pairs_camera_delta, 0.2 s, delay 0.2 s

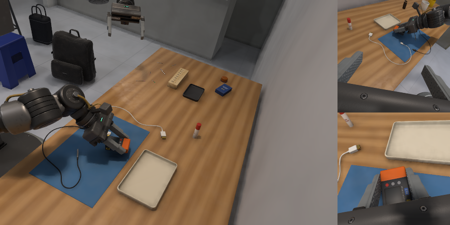R -143 96 759, 64 61 46, -6 64 -77, 44. L -160 -296 921, 8 94 -32, -96 -2 -28, 110. Camera 1425, 18 -75 -64

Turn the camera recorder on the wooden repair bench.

R: position x=+6 y=-9 z=+27 rotation rx=-4.6 ry=+17.9 rz=+15.2 grip=-14 | L: position x=+1 y=+32 z=-19 rotation rx=+3.0 ry=-3.5 rz=-0.7 grip=-13
